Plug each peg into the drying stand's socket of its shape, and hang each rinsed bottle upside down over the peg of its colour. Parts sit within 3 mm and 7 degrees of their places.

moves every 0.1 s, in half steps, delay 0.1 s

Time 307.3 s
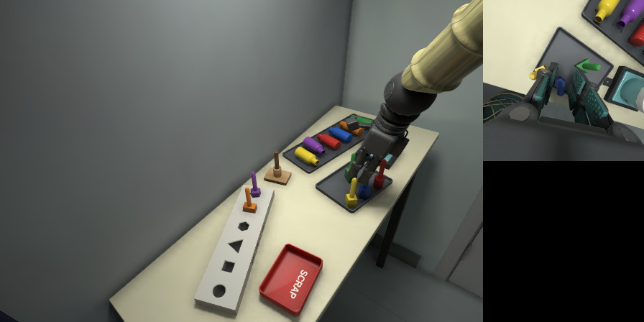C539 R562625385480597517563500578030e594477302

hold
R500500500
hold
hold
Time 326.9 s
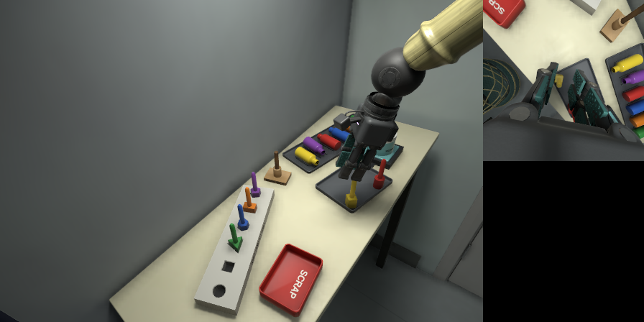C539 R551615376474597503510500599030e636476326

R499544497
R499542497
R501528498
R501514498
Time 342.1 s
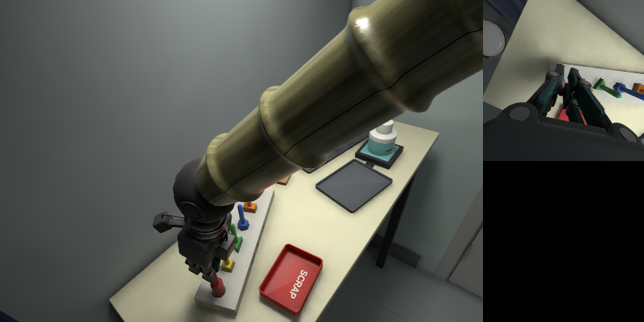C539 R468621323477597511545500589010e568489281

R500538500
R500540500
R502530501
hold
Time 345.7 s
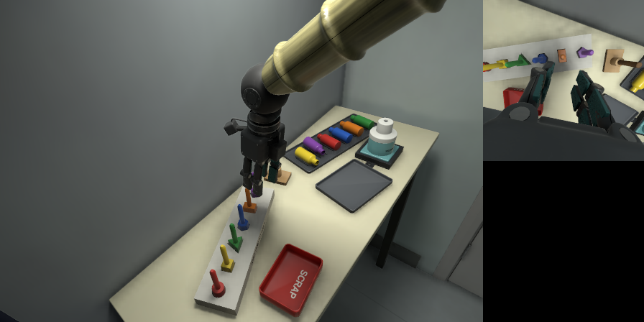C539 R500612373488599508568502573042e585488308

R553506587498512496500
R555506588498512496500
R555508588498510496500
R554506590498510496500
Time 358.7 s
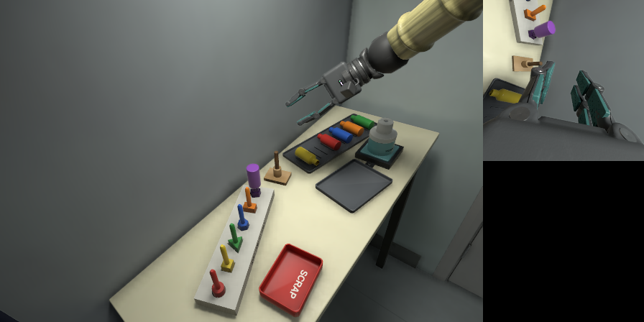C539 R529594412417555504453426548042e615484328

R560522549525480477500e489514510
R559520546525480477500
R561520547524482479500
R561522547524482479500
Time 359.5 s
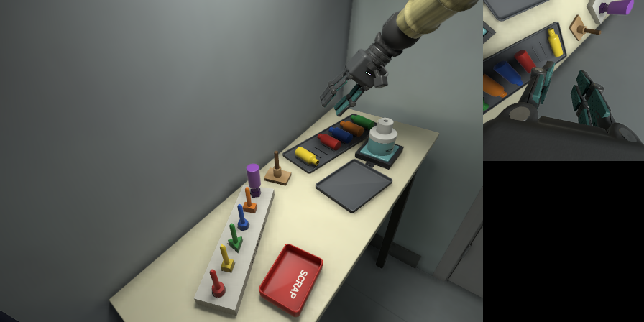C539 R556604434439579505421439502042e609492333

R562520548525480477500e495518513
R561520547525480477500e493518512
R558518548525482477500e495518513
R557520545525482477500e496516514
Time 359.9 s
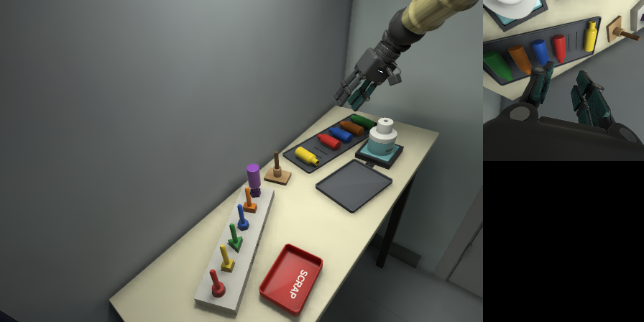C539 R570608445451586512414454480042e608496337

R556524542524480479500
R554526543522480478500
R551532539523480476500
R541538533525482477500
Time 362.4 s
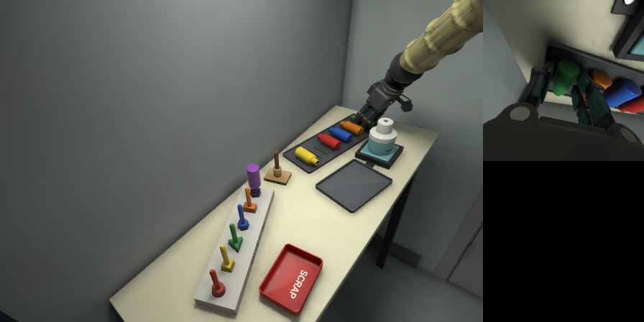C539 R591639462476591535418500443042e608511349

hold
R499500497
hold
hold
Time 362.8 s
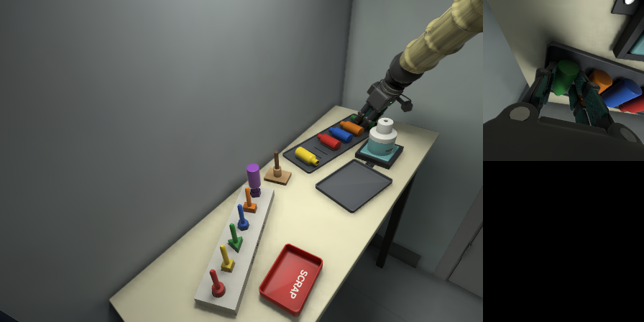C539 R591639462476591535418501443032e608511349

R500500500500500500495
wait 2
R498480499498502499500e501490494
R498460496496504502500e496482484
R487446483487512506500e474482473
R473444468479520508500e461484468
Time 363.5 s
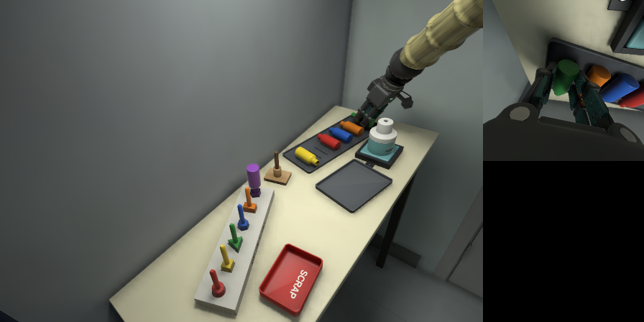C539 R591635461476591534417499444032e608509347

R456454456476522509500e456486465
R448466446473524510500e457488466
R443474439472524512500
R439478434472524512500
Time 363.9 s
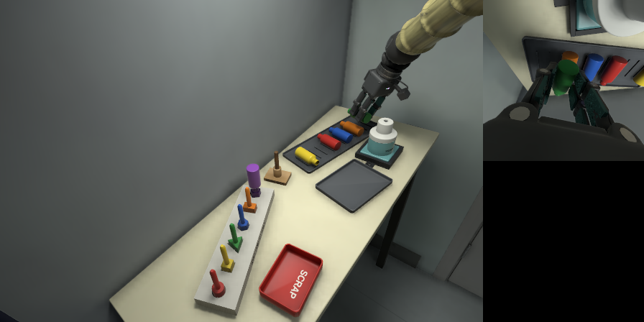C539 R583625452474594522410484460032e599505340

R437480430472524512500
R435480429472524512500
R435480432474524513500e480484470
R437482433474524513500e487484471
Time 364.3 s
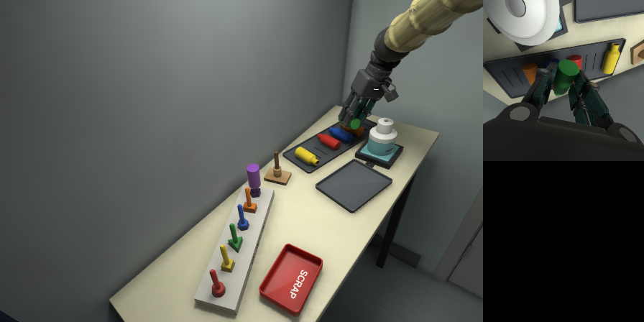C539 R569621438468594508406470482032e591502332

R437482430472524512500e487484471
R437480430472524512500
R435480432472524512500
R435480432472524512500
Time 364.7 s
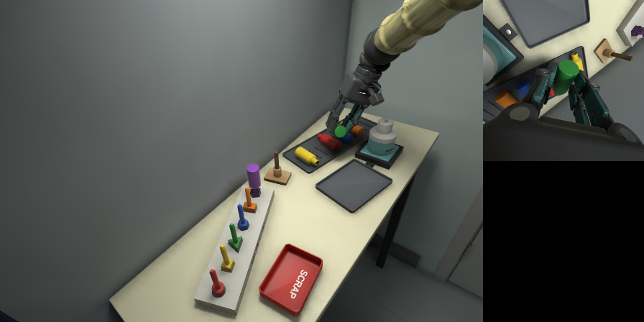C539 R555617423460592496408461507032e588498325

R435482432474524513500
R437482433474524513500e498480476
R435480432474524513500e501480478
R438480431472522512500e498482476
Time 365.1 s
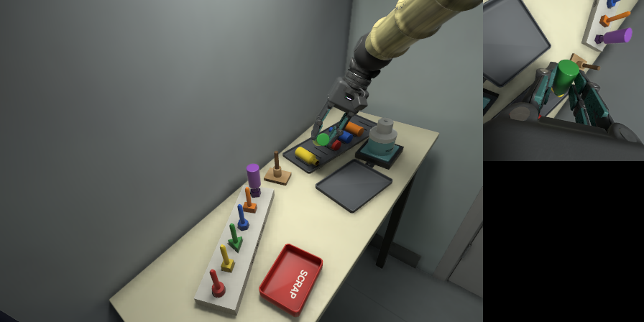C539 R541613408451586487416457532032e585495318

R435480432472522512500e499482474
R437480433474524513500
R437480433474524513500
R437480433474524513500
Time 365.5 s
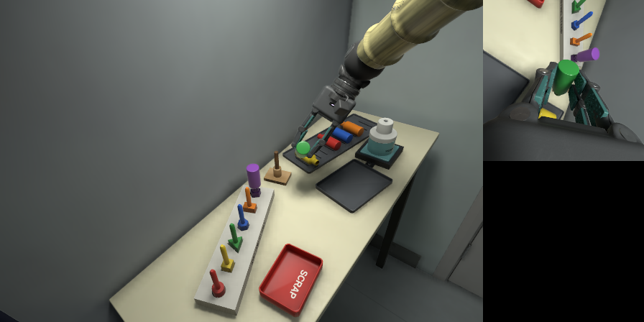C539 R527609393440578480427458555032e585491312

R439480434473524510500
R439480434473524510500
R437480433474524513500
R437480433474524513500e509482480
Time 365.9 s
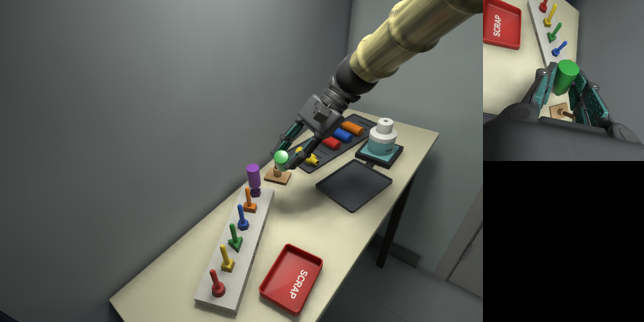C539 R513605378430568478443466575032e583487306

R439480434474524513500
R441480435474524513500
R439482434474524513500
R440486437475522511500
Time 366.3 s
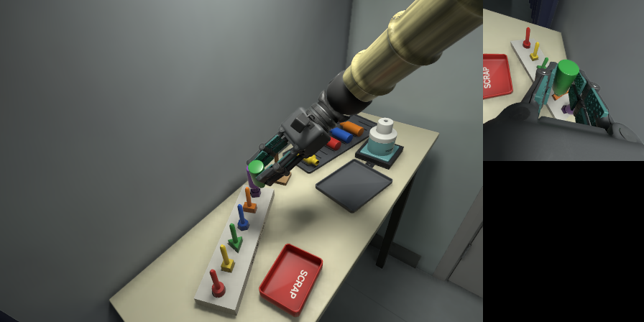C539 R499600364420557479461478590032e585483300

R447492444475522511500
R455502450475522511500
R469512466481518509500
R482520483487512506500
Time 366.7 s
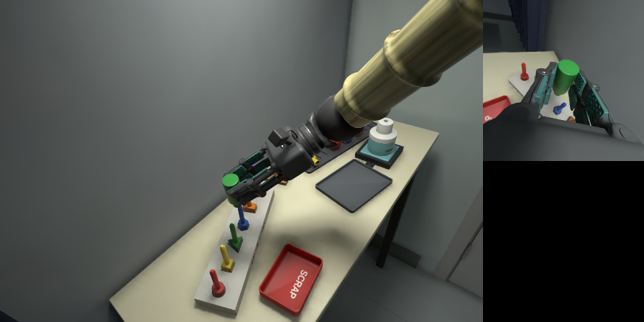C539 R487599351413546484479494598032e584482297

R492526493492506502500
R499526497497502501500
R501518498
R501510498500500500500
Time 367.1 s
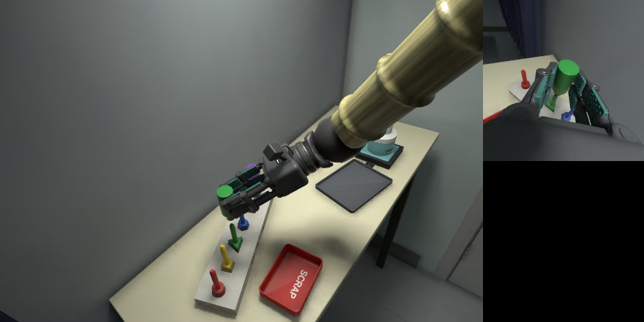C539 R485604349410542486485500599032e582485299

hold
R500500500
hold
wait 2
R499506497
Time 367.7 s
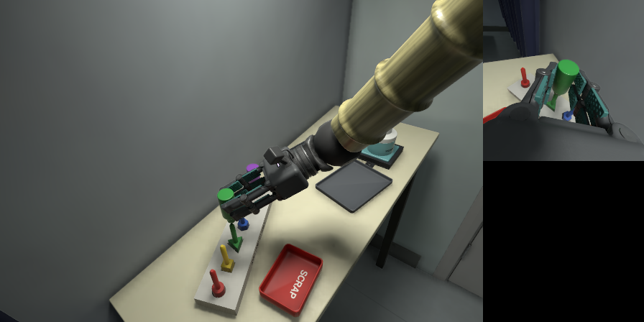C539 R485605349410542486485500599032e582485300

R496514495
R497520498
R498524499
R500540500
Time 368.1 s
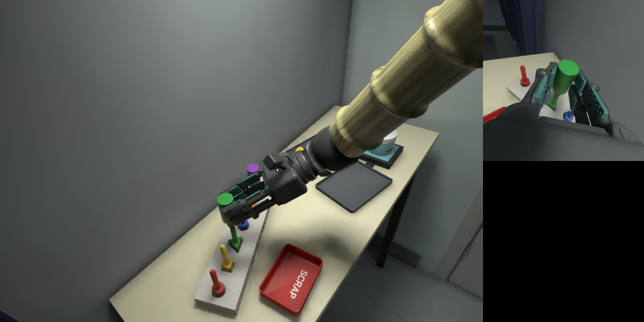C539 R484609348411543486485500599032e580487301

R500556500
R499560502
R500552500
R501534498
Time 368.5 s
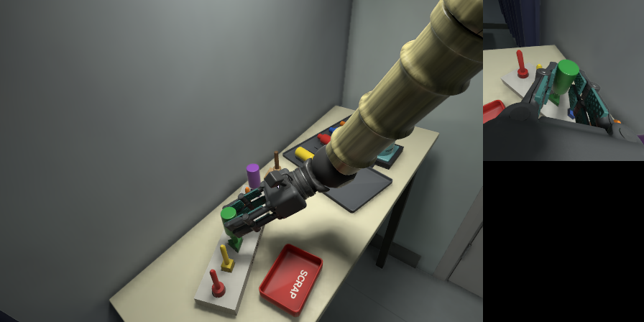C539 R484620348410542486485500599032e576494305

R500518500
R500508500
hold
hold
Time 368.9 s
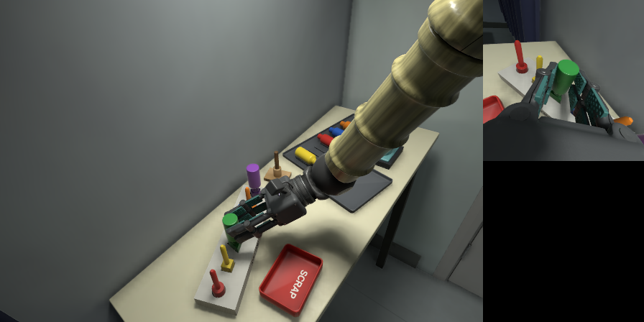C539 R484624348410542486485500599032e574497308

R501502498500500500510
hold
R498500499
hold
hold
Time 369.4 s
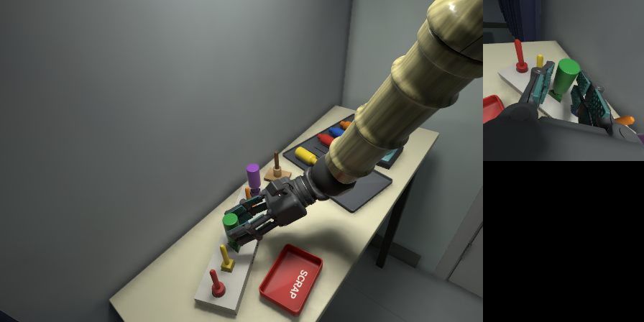C539 R484625348410542486485500599042e574497308

hold
hold
R518486506501498498500
R536472514504496498500
R556466531512488495500e525472496
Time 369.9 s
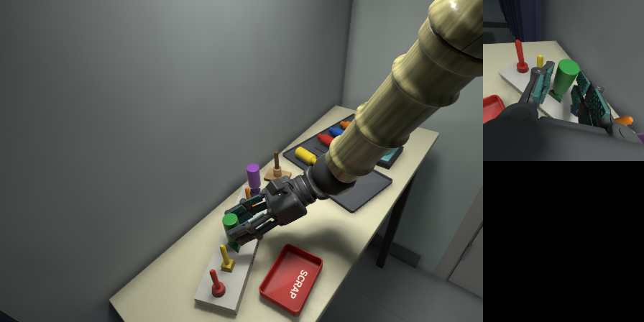C539 R485623349411543486484500599042e575496307

R566470546518478492500e524478502
R564482556522474490500e519490511
R556494558522472490500
R549498559524472491500
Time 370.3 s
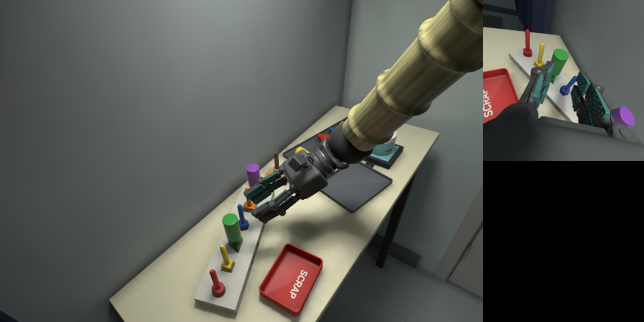C539 R499617358415549480471489595042e580491308

R546502557525472489500
R544504556525472489500
R544506556525472489500
R544506556523472488500
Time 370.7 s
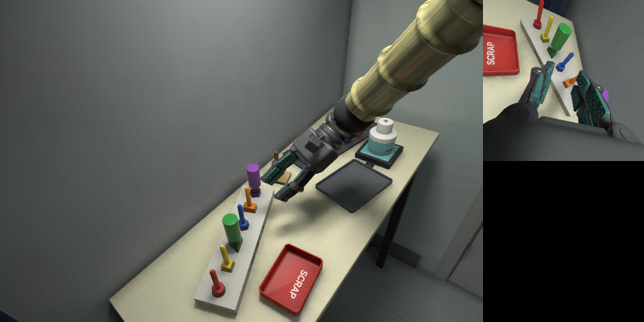C539 R509617371425560473450475583042e580494311

R544506556523472488500
R542506555524472491500
R544506556524472491500
R544504556524474491500
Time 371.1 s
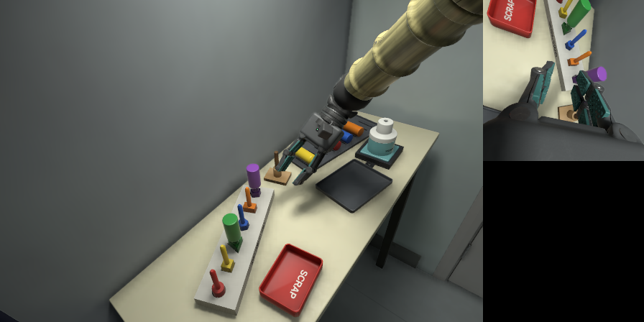C539 R519619383437571469431467564042e579498315

R544506556525474489500
R544504556525472489500
R544504556525472489500
R544506556525474489500e500516516
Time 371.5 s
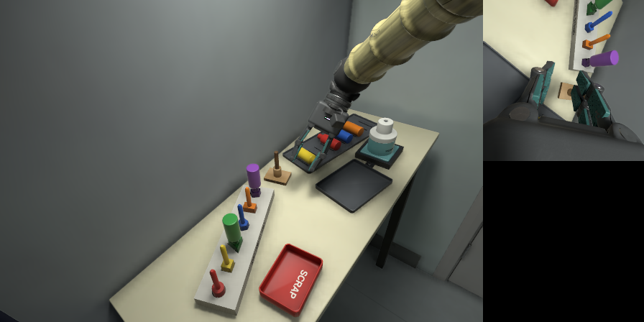C539 R529620396449581471417463541042e577502318

R541506557525474489500e502514517
R543504558524472491500
R544504556525472489500
R544506556525474489500
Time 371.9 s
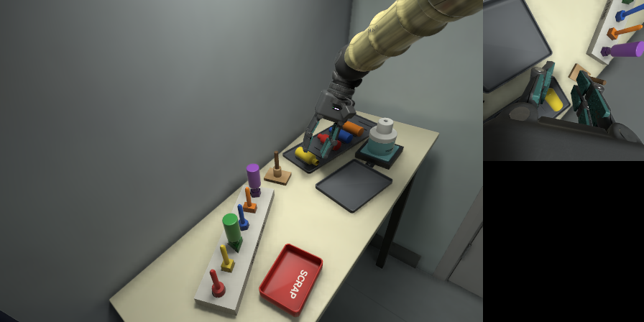C539 R539621409461589477408464516042e578505322

R544502556525474489500
R544504556525472489500
R543504558525472489500
R544504556523474488500e507510516
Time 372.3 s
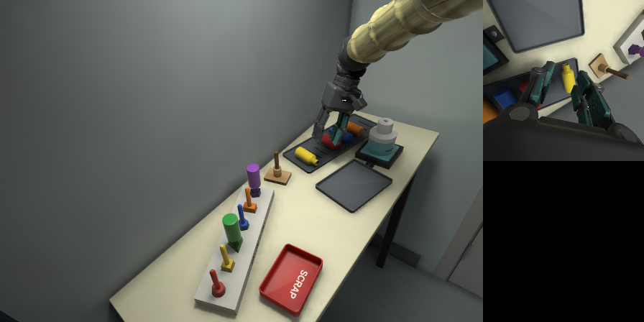C539 R549622422473595488405471489042e577509325

R544504556525474489500
R544504556524472491500
R541504557524472491500
R539506556525474489500
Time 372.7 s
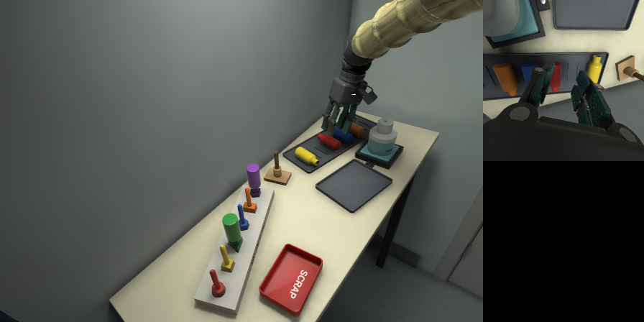C539 R559623434482598500408483465042e579511329

R539508548524476491500
R528510535518480492500
R517514522515484495500
R507522511509492496500
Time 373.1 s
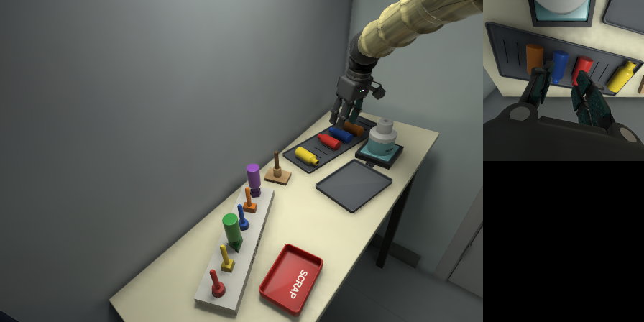C539 R567625445487598513416496447042e581513332

R503524502504498498500
R498518499
R499508497
R501502498
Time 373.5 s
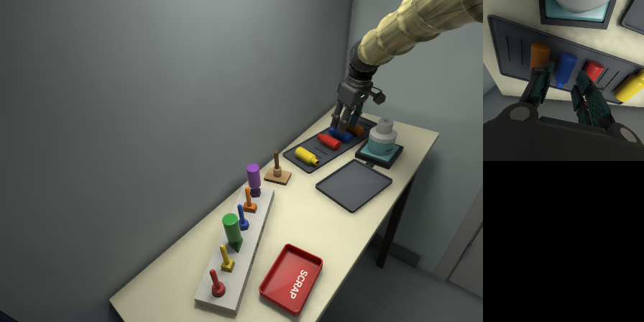C539 R568630447488598517418500443042e580515333

hold
R498500499
hold
hold
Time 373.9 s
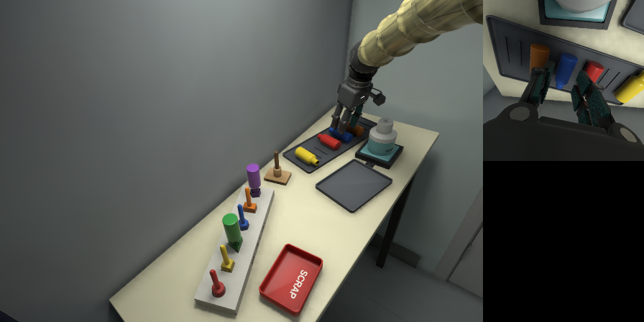C539 R568630447488598517418500443042e580515333

hold
R499516497502498501500e505502507
R499534497e505510512
R501540498e500516512
